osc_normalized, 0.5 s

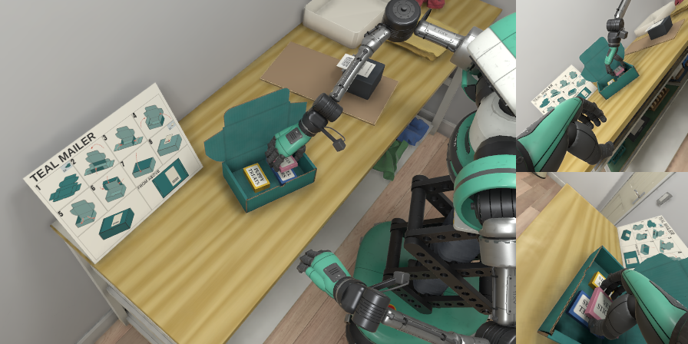R 544 50 77, 10 -12 -99, 71 70 -1, 51, tips 15 13 124, 21 80 126, 4 78 126, -13 78 121, -27 76 109. L 374 393 151, 18 -18 -97, -70 67 -26, 37, tips 15 -21 124, 22 -73 125, 4 -73 126, -12 -74 122, -27 -76 109. Base. Camera 400 855 1149, 16 -56 -81, -96 -29 1

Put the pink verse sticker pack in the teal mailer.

[0.013, 0.018, -0.237, 0.000, 0.000, 0.000, 0.25, 0.000, 0.000, 0.000, 0.000, 0.000, 0.000, 0.000, 0.000, 0.000, 0.000, 0.000, 0.000, 0.000, 0.000, 0.000, 0.000, 0.000, 0.000, 0.000, 0.000, 0.000, 0.23, 0.000, 0.000, 0.000, 0.000, 0.000, 0.000, 0.000, 0.000, 0.000, 0.000, 0.000, 0.000, 0.000, 0.000, 0.000, 0.000, 0.000, 0.000]
